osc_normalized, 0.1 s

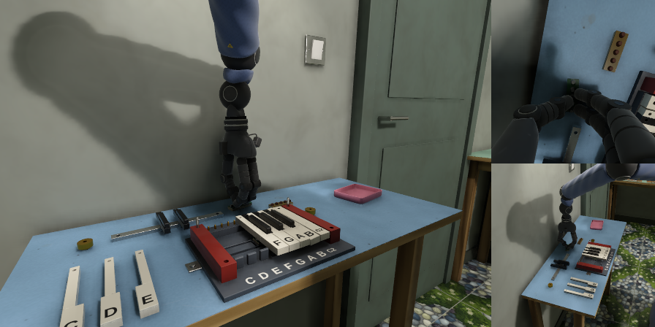R 416 -844 828, -1 0 -100, -35 94 1, 0, tips 0 -11 176, 15 11 178, -15 12 177. Base. Camera 608 -241 1047, -33 -92 -20, -94 34 -1

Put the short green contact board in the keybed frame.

[0.001, -0.001, 0.037, 0.000, 0.000, 0.000, 1.00, 0.000, 0.000, 0.000, 0.000, 0.000, 0.000, 0.000, 0.000, 0.000, 0.000, 0.000, 0.000]
